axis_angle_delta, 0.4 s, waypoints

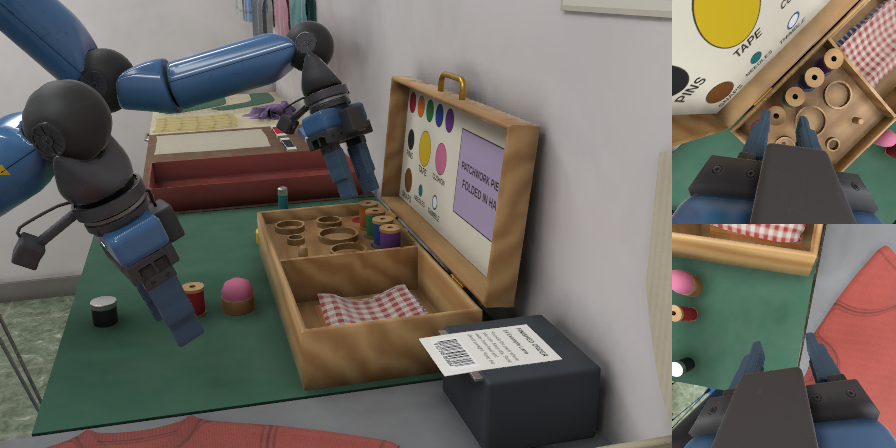R 414 -332 853, 32 12 -94, 34 -94 0, 60. L 684 15 876, 24 -33 -91, -80 -59 0, 38. Base. Camera 453 -1056 1177, 17 94 -31, 98 -19 -3

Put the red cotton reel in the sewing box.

right position: 0.0 0.0 0.0
left position: -12.2 -8.2 0.9; rotation: 0.01 0.00 1.00 20.7; gripper: 4.2
base: 0.0 0.0 0.0
